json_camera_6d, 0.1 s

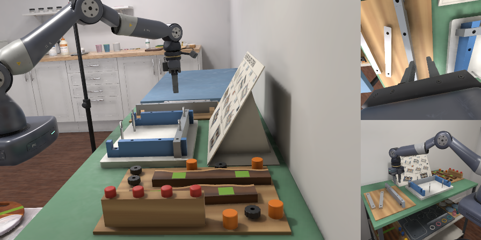R -20 -126 1338, 7 96 28, 7 28 -96, 31. Base. Camera 379, -7 -96 -28
{"arm": {"position": [-0.020, -0.126, 1.338], "rotation": [0.995, -0.087, 0.052, 0.074, 0.275, -0.959], "gripper": 0.031}, "base": [0.000, 0.000, 0.000]}

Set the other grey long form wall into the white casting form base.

{"arm": {"position": [-0.020, -0.121, 1.372], "rotation": [0.996, -0.046, -0.082, -0.065, 0.283, -0.957], "gripper": 0.031}, "base": [0.000, 0.000, 0.000]}
